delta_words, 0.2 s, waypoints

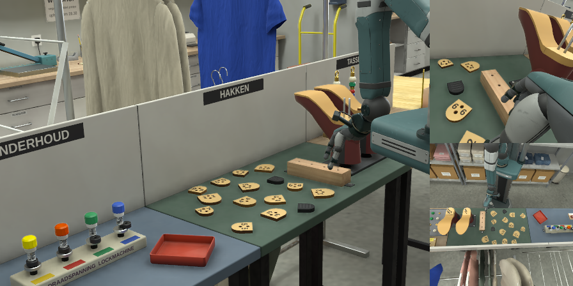R 316 542 1655, -44 90 2, 4 0 100, 52, tips 15 1 125, 15 93 125, 6 43 75. Base. Camera 1440, -1 28 96, 100 4 0

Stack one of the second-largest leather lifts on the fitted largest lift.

R left 16 down 43 near 23 ccw 3 open 1t500499500i500501500m500500500 B500500500
